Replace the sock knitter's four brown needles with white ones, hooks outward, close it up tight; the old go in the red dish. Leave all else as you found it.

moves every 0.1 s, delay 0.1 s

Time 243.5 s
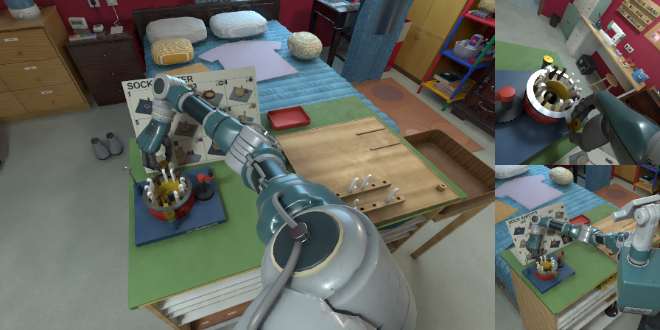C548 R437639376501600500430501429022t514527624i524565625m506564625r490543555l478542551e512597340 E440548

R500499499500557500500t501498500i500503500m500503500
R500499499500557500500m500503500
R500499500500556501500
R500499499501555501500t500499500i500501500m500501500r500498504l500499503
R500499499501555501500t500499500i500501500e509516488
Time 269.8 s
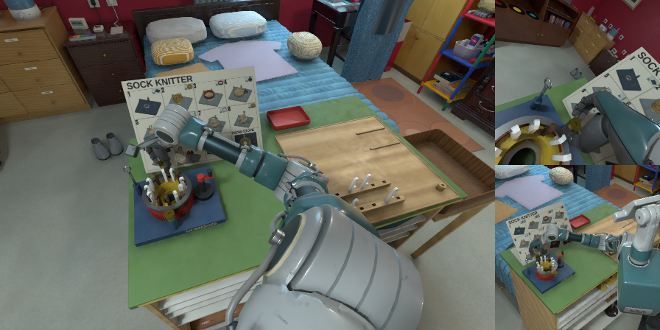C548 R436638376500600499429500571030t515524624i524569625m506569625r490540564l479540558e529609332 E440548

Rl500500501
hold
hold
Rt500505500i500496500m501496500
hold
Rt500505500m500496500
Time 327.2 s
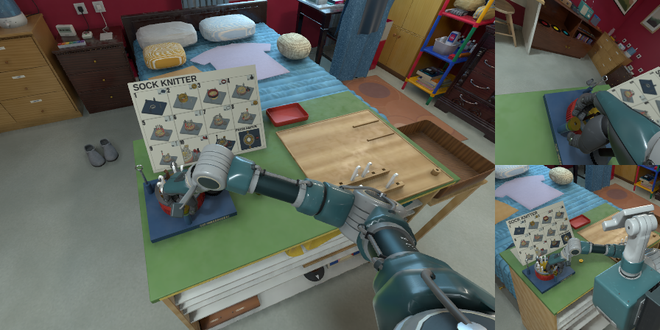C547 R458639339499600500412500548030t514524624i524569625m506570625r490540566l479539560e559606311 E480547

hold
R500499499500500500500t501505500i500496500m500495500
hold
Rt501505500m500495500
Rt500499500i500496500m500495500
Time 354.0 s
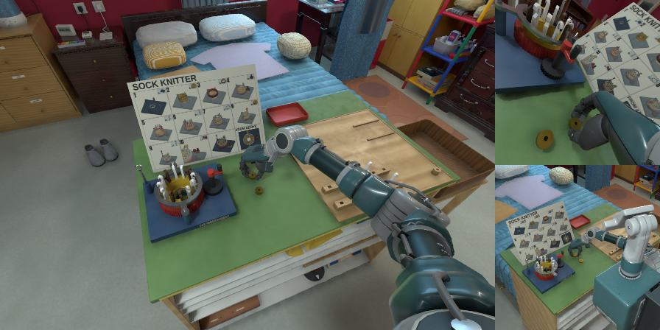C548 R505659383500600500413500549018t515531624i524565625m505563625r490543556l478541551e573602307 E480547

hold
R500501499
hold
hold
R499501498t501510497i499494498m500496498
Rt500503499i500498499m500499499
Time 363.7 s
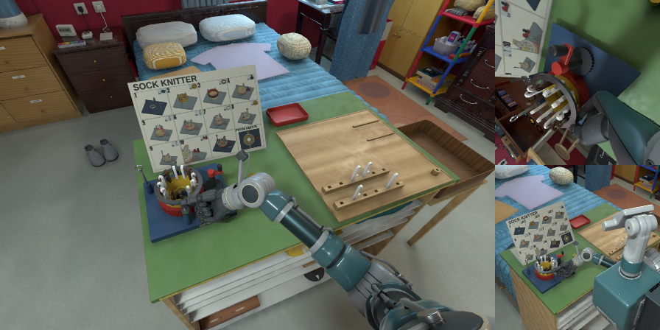C547 R457642344401505490502595532000t516539624i516555625m506544564r490541557l479541552e563628282 E480547

Rm500500499r500501499l500501499
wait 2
R499498499501500501500
R499497499502500501500
R499497499503500501500
R500497499
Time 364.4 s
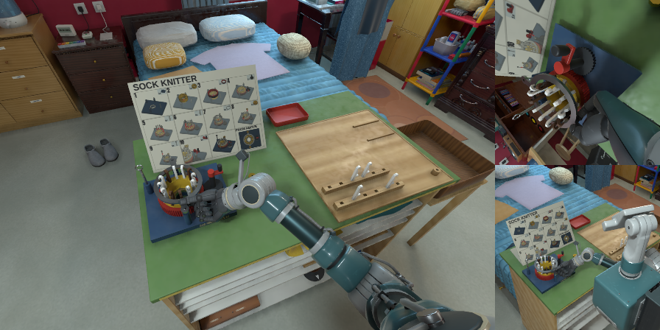C547 R457641344401504491501594534000t516539624i516554625m506545563r490542556l478542551e563628282 E480547

hold
hold
R499500499501500500500
Rt500520492i505477489r500501500
hold
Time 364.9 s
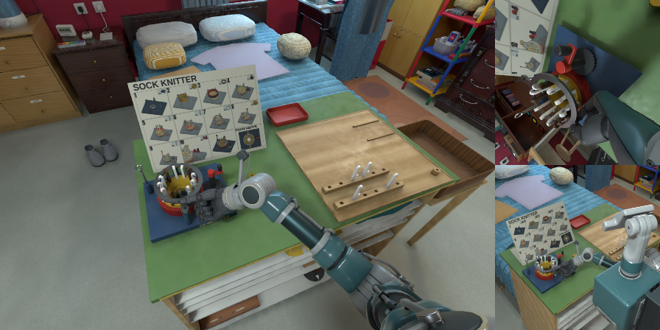C547 R457641344401504491501593536000t516539624i516554625m506545563r490542556l478542551e563628282 E480547

R500497499
R500494499
R500492499500500500500
R499492499499500500500
R499492499498499499500
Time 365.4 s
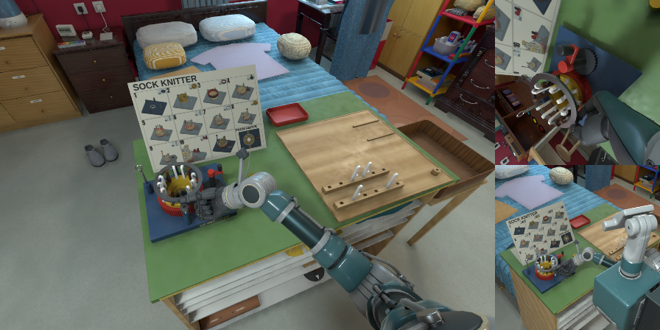C547 R457639344401504491501593536000t516539624i516554625m506545563r490543556l478542551e564628282 E480547

R499493499498499499500
R499494498498499499500
R499494498497499499500
R499492499
R499491499498499499500
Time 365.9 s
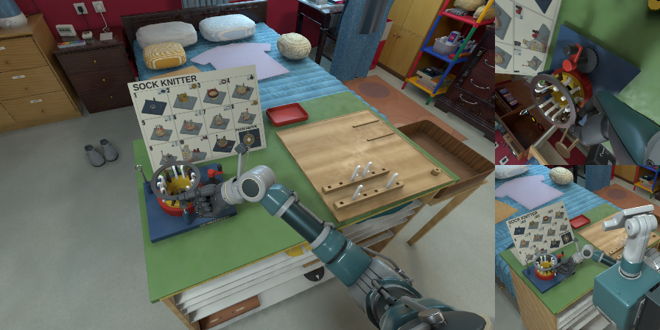C547 R457636344401506489502595531000t516539624i516554625m506545563r490543556l478542551e563627285 E480547

R499489499
R499486499500500500500
R499487499t499520492
hold
hold
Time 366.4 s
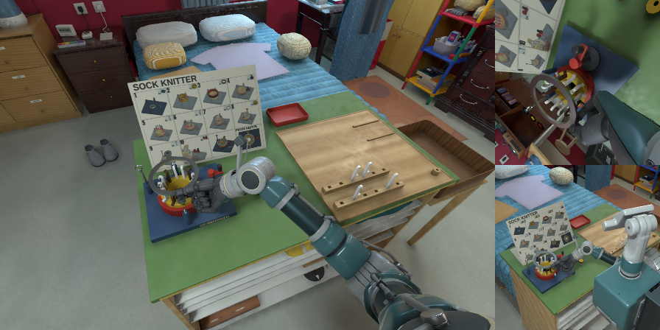C548 R457630344401506489502595530000t516539624i516554625m506545563r490543556l478542551e563626287 E480547

hold
R504486497e507495505
R511473494
R525471488
R538480483
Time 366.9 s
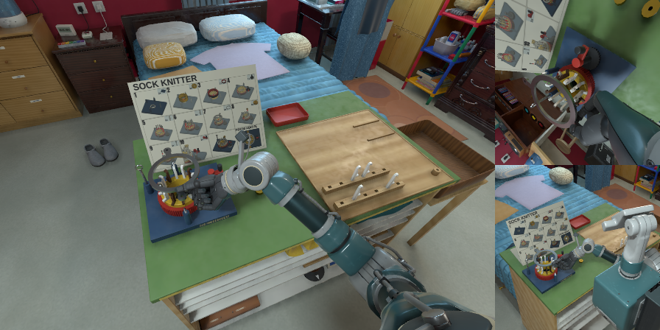C548 R460623343401506489502595530000t515539624i516554625m506545563r490543556l478542551e568623288 E480547

R547489480500500501500
R549495479
R549502479
R549506479
R549510479
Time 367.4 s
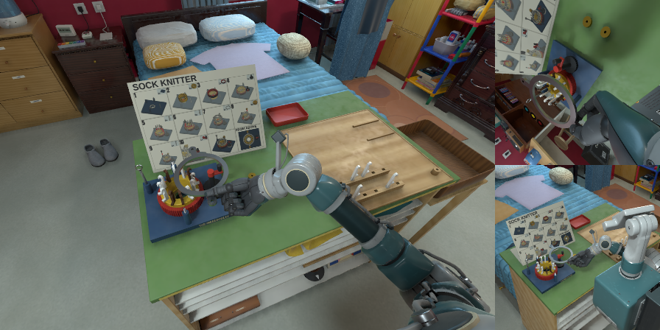C547 R483620333401505489502595530000t515539624i516554625m506545563r490543556l478542551e590616274 E480547

R548511479
R548513480500501501500
R547514480
R547517480e516488451
R545520481
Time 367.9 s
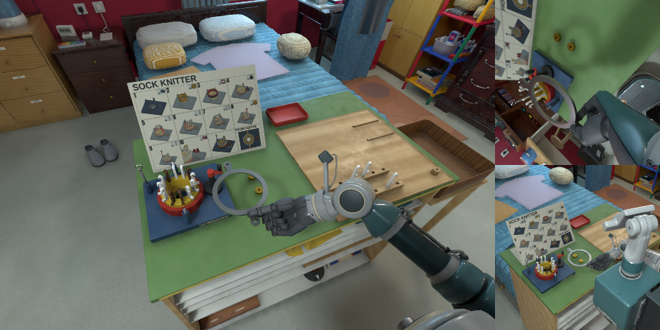C547 R508626324401504490501596529000t515539624i516554625m506545563r490543556l478542551e605606252 E480547

R544525481
R541528482
R534532485
R525533490
R514531494
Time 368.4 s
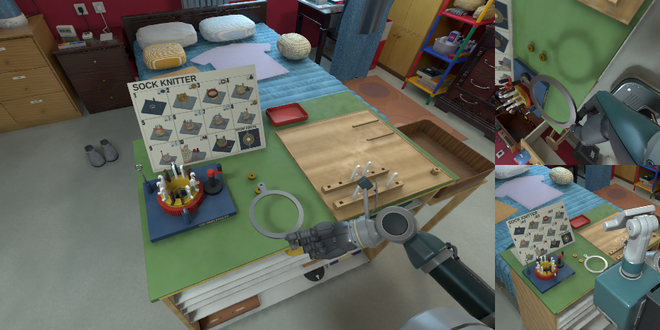C547 R528640316401504490501596530000t515539624i516554625m506545563r490543556l478542551e605605234 E480547

R505527497
R499516499
R498506500
hold
hold
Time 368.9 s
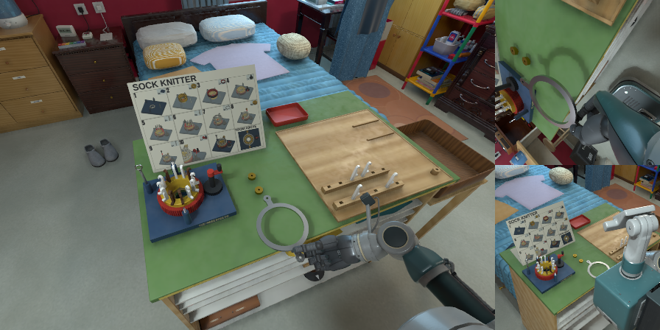C547 R530649314401504490501596529000t515539624i516554625m506545563r490543556l478542551e603607233 E480547

hold
hold
R500500501t498520492
hold
hold
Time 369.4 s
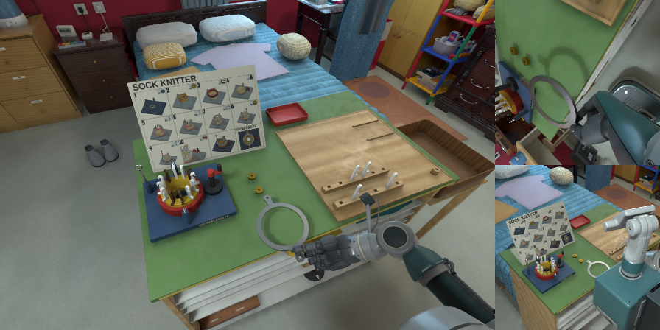C547 R531649315401504490501596529000t515539624i516554625m506545563r490543556l478542551e603607234 E480547

hold
R498506501499502501500
R497513501498503502500
R498519501498502501500
R499520500
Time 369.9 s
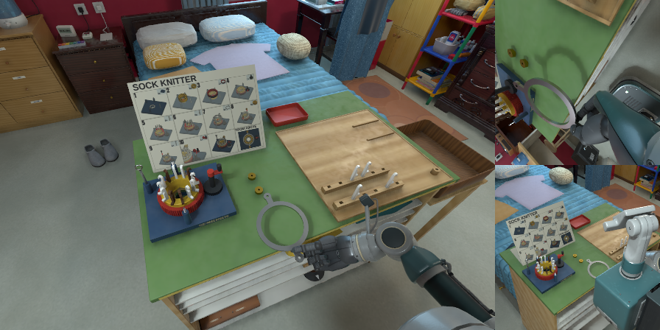C547 R530652315400502492500596528000t514539624i516554625m506545563r490543556l478542551e601610234 E480547

R499520500
R499518499
R499514500
R499509500
R499507500
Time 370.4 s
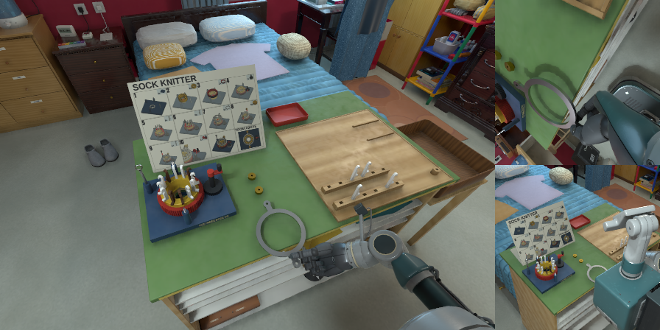C547 R530660315400503492500596527000t514539624i516554625m506545563r490543556l478542551e599612234 E480547

R499506499t501520492
hold
hold
hold
R500500500500500500500t500515494i503482492
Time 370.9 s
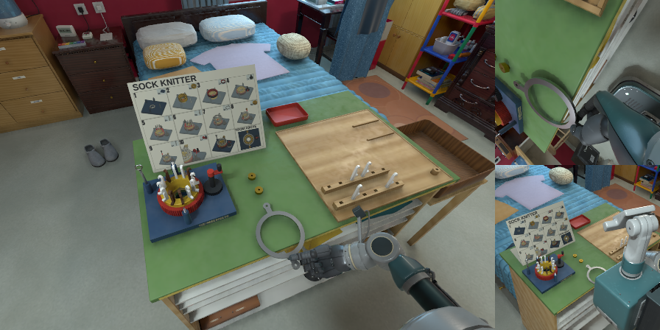C547 R530663315400503492501596527000t514539624i516554625m506545563r490543556l478542551e598613235 E480547

Rt500505498i501494498
Rt499500500i499500500
Rt498499500i494502500
R499499499t501498500i498502500
Rt500499499i499502499
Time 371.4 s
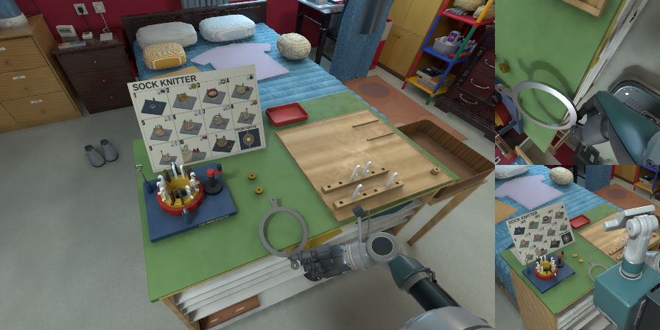C547 R530663316400503492500596527000t514536625i517556626m506545563r490543556l478542551e598613235 E480547

Rt500495499i498506499m500500502r500499501l500499501
Rt500493500i499507500r500500503l501498504
Ri499506500m500499507r500499504l500499503
Rt500498501m500499504r500497504l501498505
R501500499m500499507r500498506l500499503
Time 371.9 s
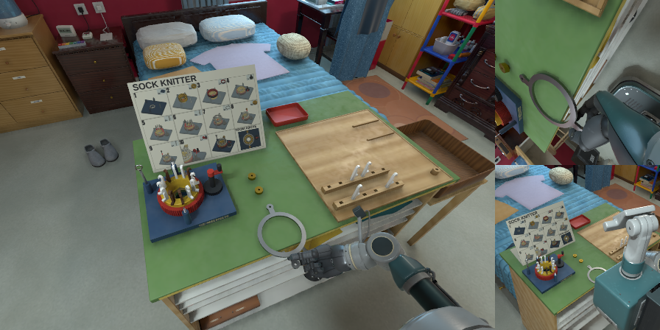C547 R530663315400503492500596527009t515529624i516563625m507544567r490542559l478541554e598613235 E480547

R510499498m500500505l500500503
R521499496m500500505r500500504l500500502
R528498494
R528495493r500500502l500500501
R522480492r500500501l501500501
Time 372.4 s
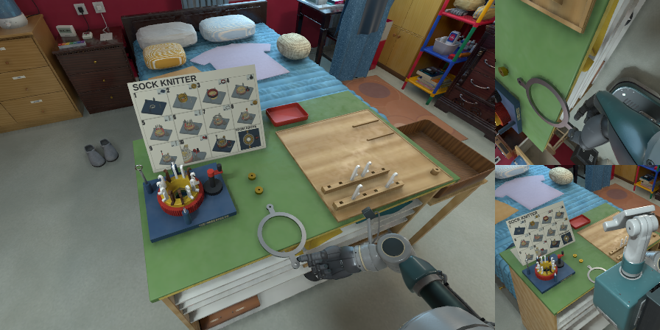C547 R537663314400503492500596527009t515530625i515564625m507544574r490540565l478540558e600611233 E480547

R513463492
R506451491
R502447492l500499501
R491447496500497497500
R478451503501494492500
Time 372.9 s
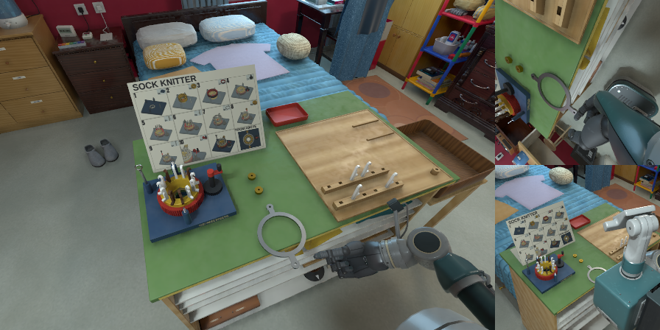C547 R544645310400503493501596527009t515530625i515564625m507544574r490540566l479539559e605601226 E480547

R460464514502489485500
R450477522504485480500
R458488520504487482500
R474494512503492488500
R484497505502496493500
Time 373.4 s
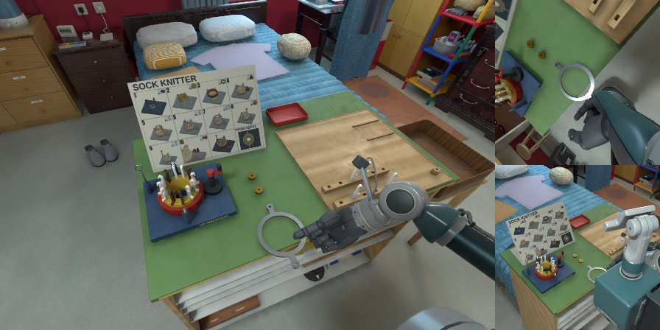C548 R527630316408530475521592533009t515530625i515564625m507544574r490540566l479539560e616586254 E480547

R486496504502496495500
R486496505502496495500
R486497506502496495500e500476530
R486497505502496494500e499471532
R486497505502496494500e497478529
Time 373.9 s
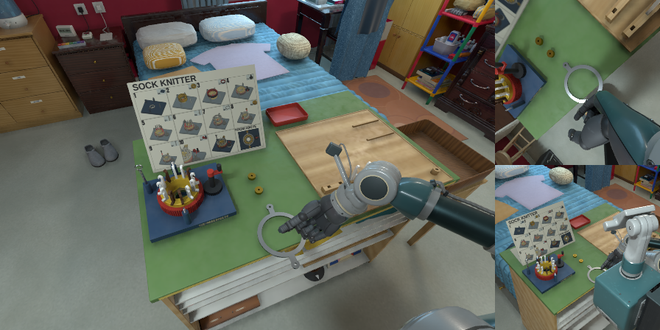C547 R521629319413538470526589537009t515530625i515564625m507544574r490540566l479539560e616578266 E480547

R486497505502497494500
R484497506503496494500
R480496507504494493500
R477495508504493492500
R477495509505494491500
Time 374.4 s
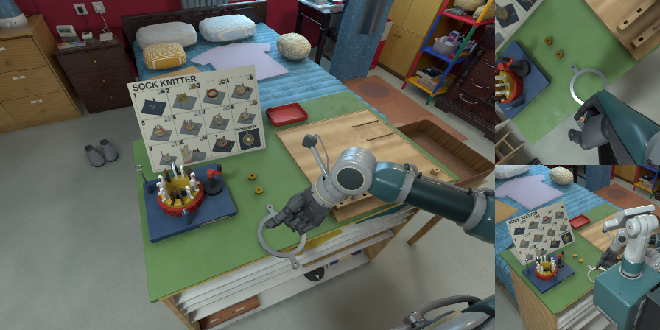C547 R513628322421550464533583544009t515530625i515564625m507544574r490540566l479539560e608585281 E480547

R477495509505494491500
R474494509505493490500
R463492513508489486500
R452491518512486482500
R442489521515483480500
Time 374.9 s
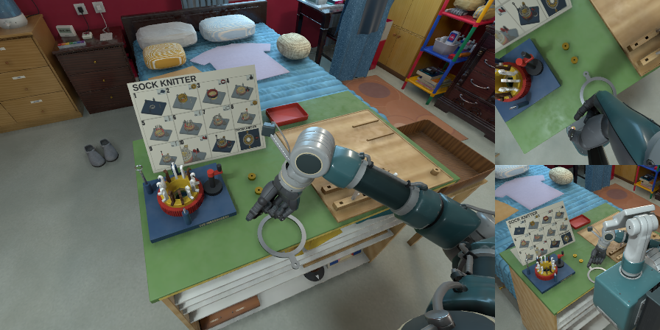C547 R499626328438568460540571558009t515530625i515564625m507544574r490540566l479539560e585600300 E480547

R437488521517482479500e424486559
R436487521519481480500e429460557
R437487521521481481500e433444550
R438488521522481482500e433447537
R439490521523482484500e431461522
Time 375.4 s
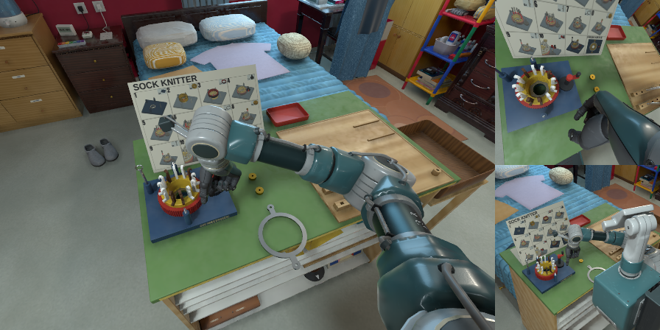C548 R471621340479594472535534587009t515530625i515564625m507544574r490540566l479539560e549582326 E480547

R443496519522483487500e438476510
R450505515519486490500
R467516509513491494500
R485523504
R497520500501499501500
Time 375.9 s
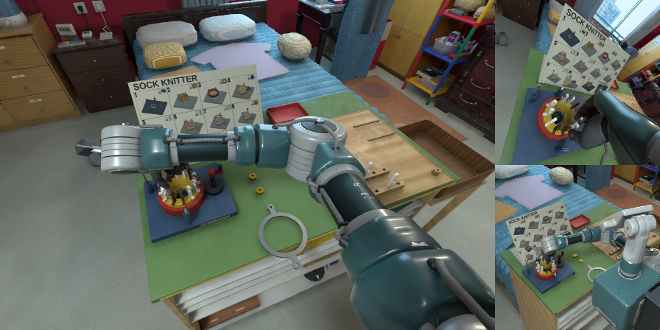C548 R449623349501600500517500599009t515530625i515564625m507544574r490540566l479539560e528577328 E480547

hold
R500502498
hold
hold
hold
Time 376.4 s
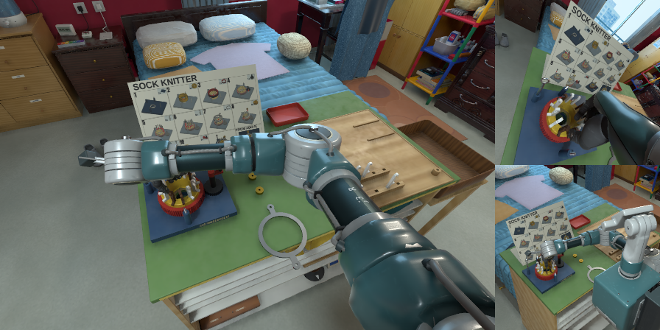C548 R449627349500600500517500599009t515530625i515564625m507544574r490540566l479539560e528578327 E480547

hold
R500500498
hold
R499500498
hold
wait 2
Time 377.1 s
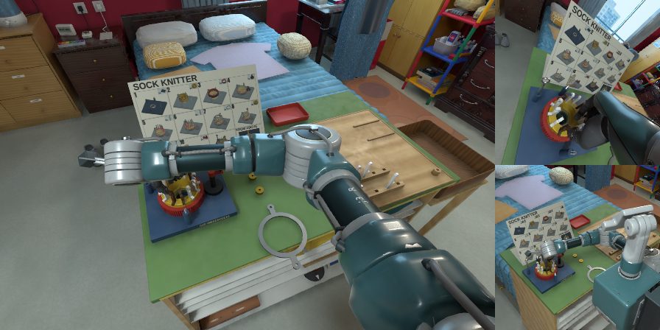C548 R449627349500600500517500599009t515530625i515564625m507544574r490540566l479539560e528579327 E480547

R499508499500499500500
R499516499
R499521499
R499519500
R499519499e499506498
R500518499
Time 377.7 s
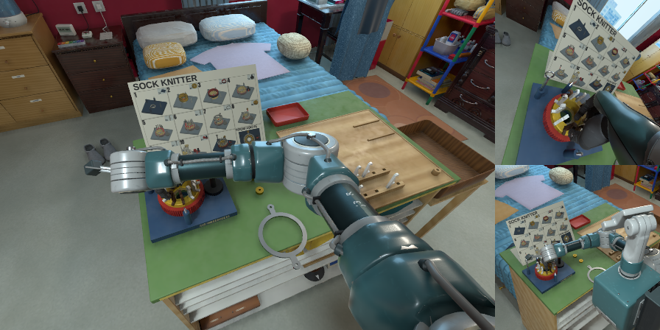C548 R448635349500600500516500599009t515530625i515564625m507544574r490540566l479539560e528583326 E480547

R500511499
R500504499
hold
hold
R500500499t500506500i500497501
hold
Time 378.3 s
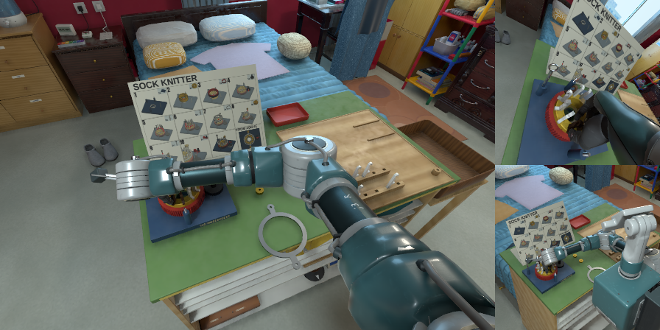C548 R448639349500600500516500599008t515531625i515564625m507544574r490540566l479539560e528584326 E480547

Rt500506499i500495500
Rt501506500i501493500
Rt500505500i501493500
Rt501500500i500497500
R500500499t501504498i501495498m500500499r500500499l500500499
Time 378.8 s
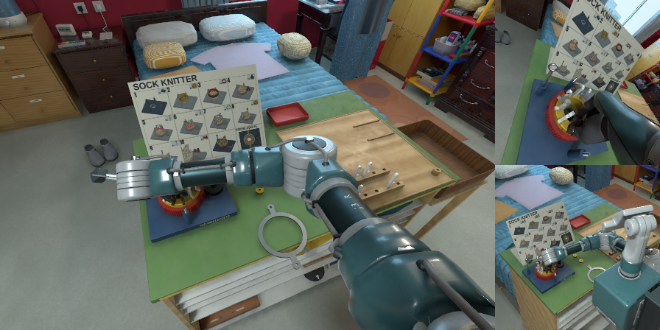C548 R448639349500600500516500599000t515536625i516558627m507544574r490540566l479539560e528584326 E480547

Rt501506497i501494497m500500497r500500497l501500497
Rt500510497i501492497
R499495499m500500497r500500497
R499488499t500508498m500500497r500500497l500501498
R500482499m500500497
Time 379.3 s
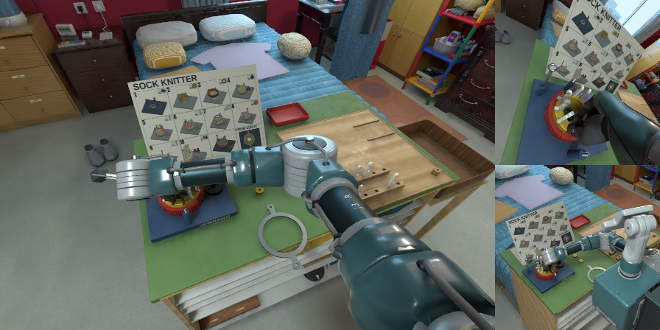C548 R448638349500600500516500599000t515537624i516557626m507544570r490540562l479539556e528583326 E480547

R500480499
R499477498t501508498m500500497r500501498l500501498
R499473498
R499471498e499484504
R500473499
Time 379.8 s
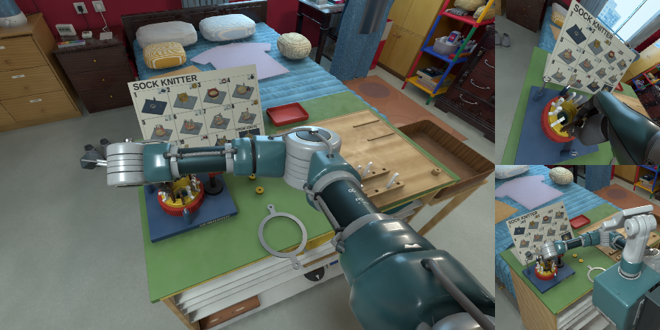C548 R449626349500600500516500599000t515537625i516557626m507544566r490541560l479541554e528578327 E480547

R500480499
R500490499
hold
hold
R499488498
R499475498
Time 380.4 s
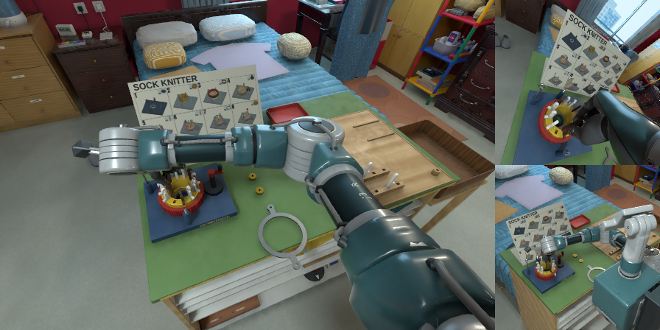C548 R449621350500600500516500599000t515537625i516557626m507544566r490541560l479541554e528575328 E480547

R499463498501499500500
R500462498e497474504
R500467499e500466505
R500475499e499470503
R499486499e498484501
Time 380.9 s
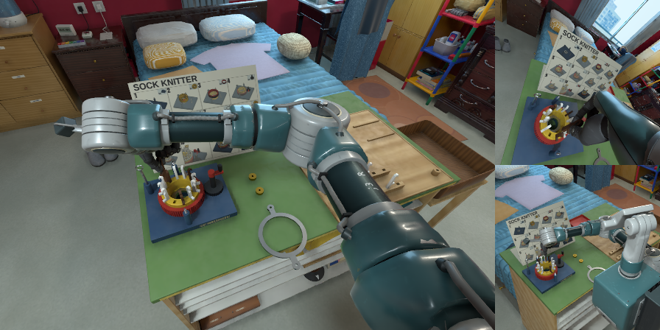C548 R449604349500600501515499599000t515537625i516557626m507544566r490541560l479541554e528562330 E480547

Re498494500
hold
R500499499
hold
B500498502
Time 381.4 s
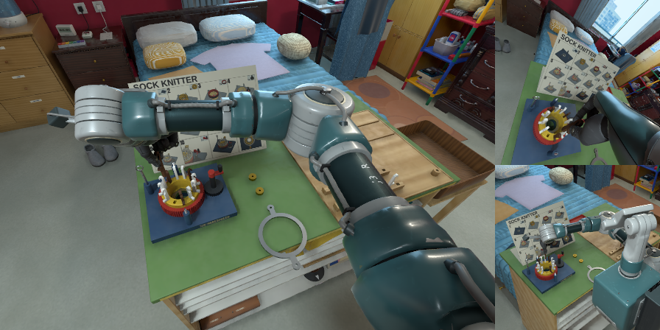C548 R449603349500600500515500599000t515537625i516557626m507544566r490541560l479541554e528561330 E480547

B499492507
B498484516
B498474525
B497466533
B497458540
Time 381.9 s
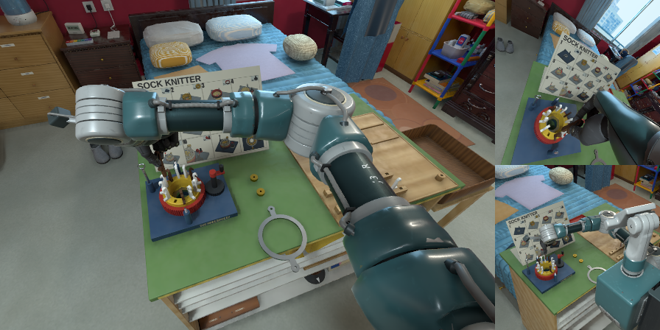C547 R449603350500600500515500599000t515537625i516557626m507544566r490541560l479541554e529561331 E480547

B496452546
B497447551
B496443554
B497441557
B496440558
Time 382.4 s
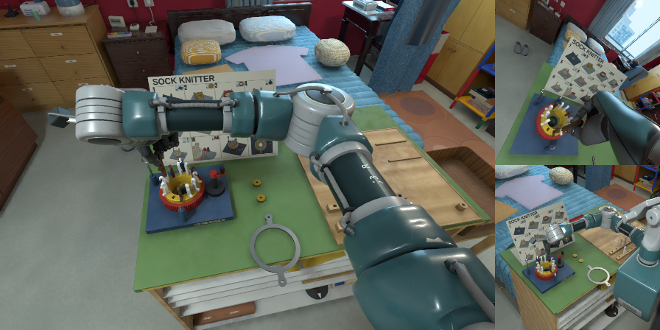C548 R449603350500600500515500599000t515537625i516557626m507544566r490541560l479541554e529561331 E480547

B497441558
B496442556
B497445553
B496450549
B497456543
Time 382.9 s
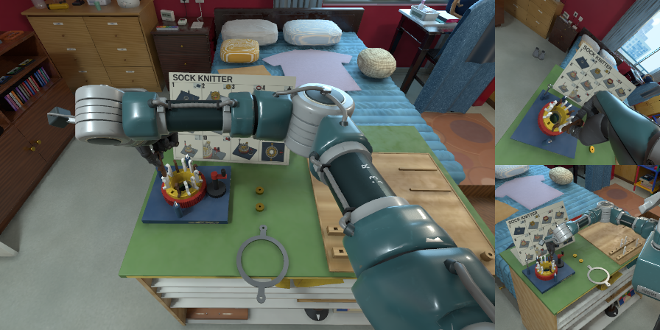C548 R448603350500600500515500599000t515537625i516557626m507544566r490541560l479541554e527561330 E480547

B497463536
B498471528
B498479520
Rt502508498r499501499 B499488512
hold
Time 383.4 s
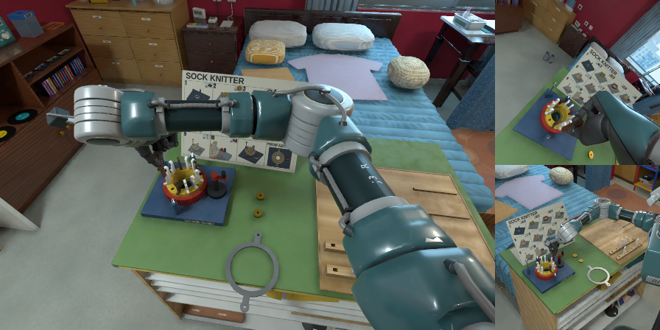C548 R448603349500600500515500599000t515537625i516557626m507544566r490541560l479541554e527561330 E480547

hold
hold
hold
hold
hold
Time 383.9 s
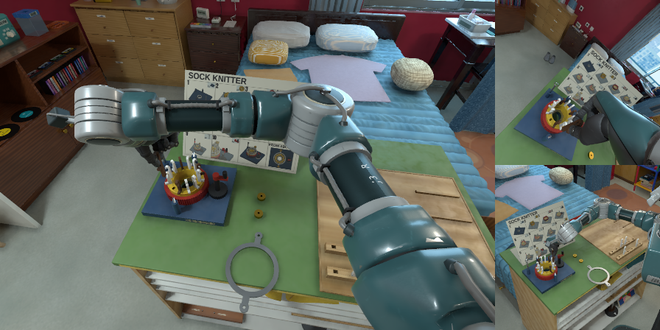C548 R449603349500600500515500599000t515537625i516557626m507544566r490542559l478541553e528561330 E480547

hold
hold
R514499503500499498500
R530499508500498496500
R545500513499497495500
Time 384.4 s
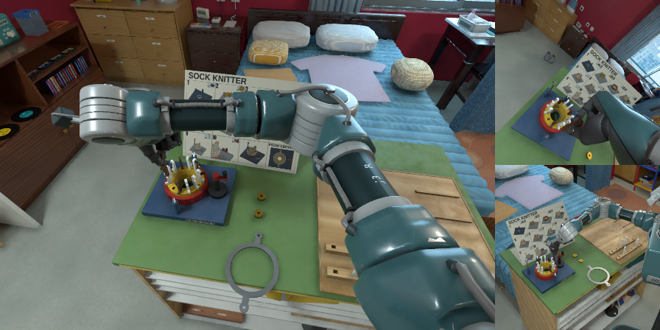C548 R455603351502600500514499599000t515537625i516557626m507544566r490542559l478541553e533561331 E480547

R551501515499497494500e545496500
R554502517499497493500e550496497
R554502518500496493500e548495495
R554504519499496493500e547496492
R555505519499496493500
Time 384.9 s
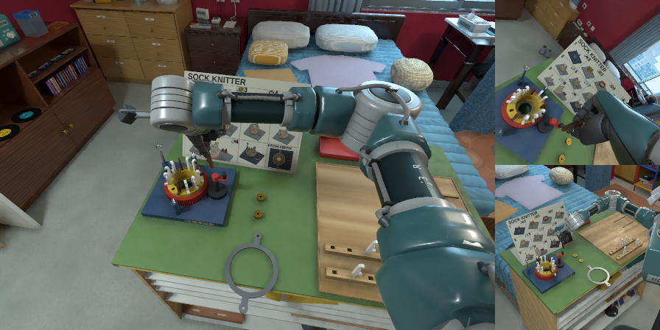C548 R481603360513599499507500600000t515537625i516557626m507544566r490542559l478541553e556558329 E480547

R555503520500497493500
R554507520500497493500
R553508522500496493500e538498484
R553509522500496493500
R553509523501496493500
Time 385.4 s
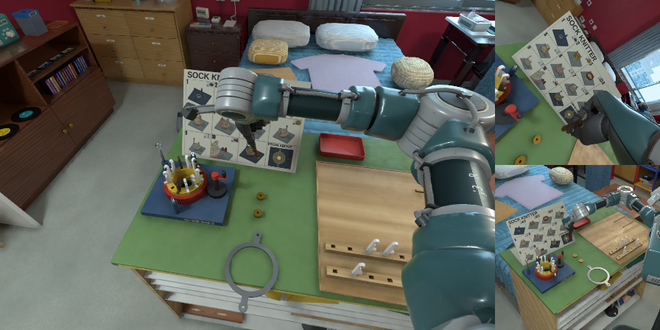C548 R506607370524597499502500600000t515537625i516557626m507544566r490542559l478541553e573559323 E480547

R552511523501496493500
R552511524501496493500
R552512523500497493500e523500484
R552512524501497493500e520499485
R550512525501496493500
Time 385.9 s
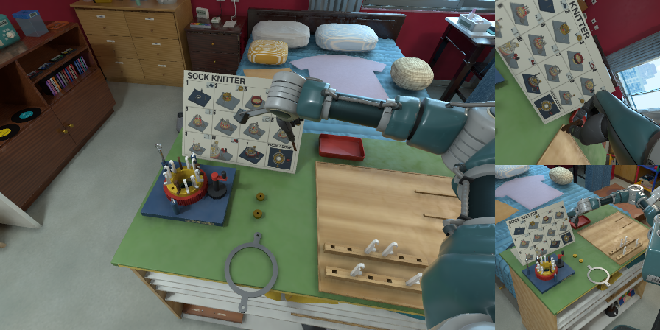C548 R536614384536593502495500600000t515537625i516557626m507544566r490542559l478541553e589559312 E480547

R550514525501496493500
R550515525501496493500
R550516525502496493500
R549517526502496493500
R548518527502497493500e502503498
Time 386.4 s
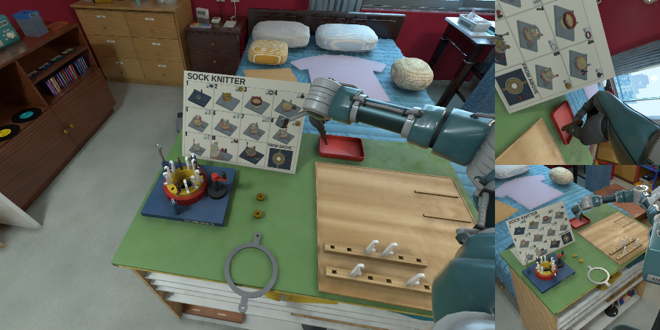C548 R562622397547588506488500599000t515537625i516557626m507544566r490542559l478541553e595562307 E480547

R547518527501497493500
R546519528502496493500
R546520528502496494500
R544520527502496494500
R540519526502496494500
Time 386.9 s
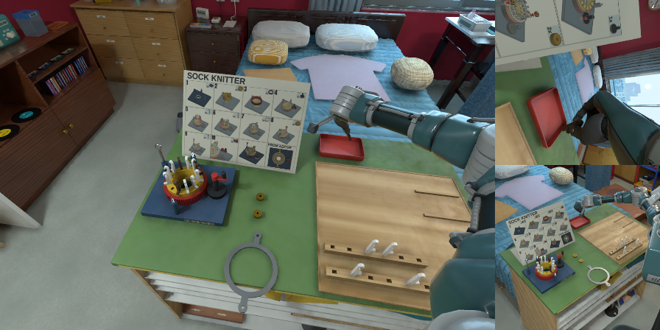C548 R586632411556582510482501598000t515537625i516557626m507544566r490542559l478541553e592565309 E480547

R531516521502497495500
R522511514502498496500
R510505507
Rt500508497i501493498
R499499499
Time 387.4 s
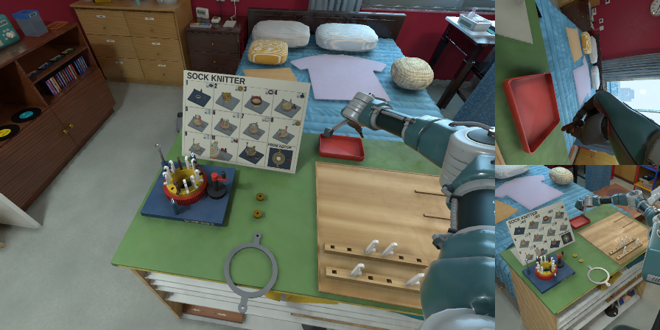C548 R596637418560579513479500598000t515537625i516558626m507544566r490542559l478541553e588568312 E480547

hold
hold
hold
hold
R498498498
hold
